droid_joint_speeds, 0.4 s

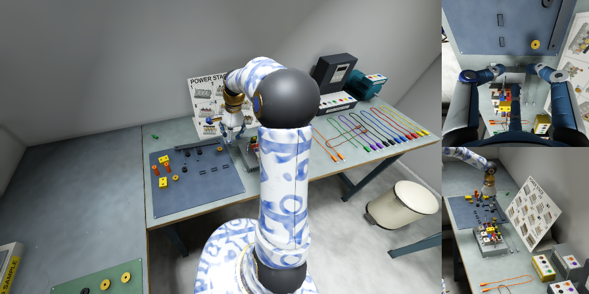R joints 3 23 2 97 0 60 22, 524 -12 139, 0 1 -100, 92 -39 -1, 42, tips 0 -29 147, 25 15 147, -25 15 147. Torso joints 523. Base. Camera 16 135 691, 64 -13 -76, -20 -98 0

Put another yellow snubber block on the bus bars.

[-0.55, 0.20, -0.07, -0.16, 0.03, -0.05, 1.23, 0.71, 0.000, 0.000, 0.000, 0.000, 0.000, 0.000, 0.000, 0.000, 0.000, 0.000, 0.000, 0.000, 0.000]
